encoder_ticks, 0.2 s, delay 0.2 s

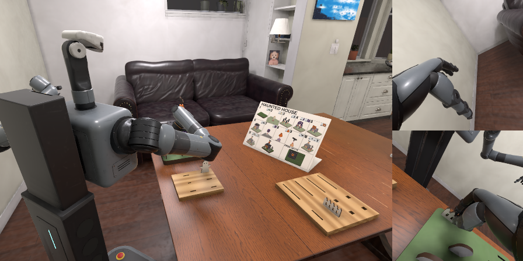R joints 52 36 -49 95 107 -91 -77, 458 -15 62, -10 9 -99, -74 65 14, 0, tips 16 38 123, 24 55 125, 6 55 125, -14 43 56. L joints -37 56 54 117 26 -80 54, 296 740 273, 11 32 -94, -31 -89 -34, 96, tips 17 13 122, 29 -106 123, 6 -107 125, -18 -107 121. Torso joints 586. Base. Camera -397 -650 673, 81 42 -42, 46 -89 1
2637,2463,1490,3125,3267,1009,1167,0,16,38,123,24,55,125,6,55,125,-14,43,56,1630,2684,2660,3375,2343,1137,2658,96,17,13,122,29,-106,123,6,-107,125,-18,-107,121,586,0,0,2048

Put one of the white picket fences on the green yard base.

2638,2464,1492,3125,3269,1007,1169,6,16,35,123,24,59,125,6,58,125,-13,43,57,1630,2684,2660,3375,2343,1137,2658,96,17,13,122,29,-106,123,6,-107,125,-18,-107,121,586,0,0,2048
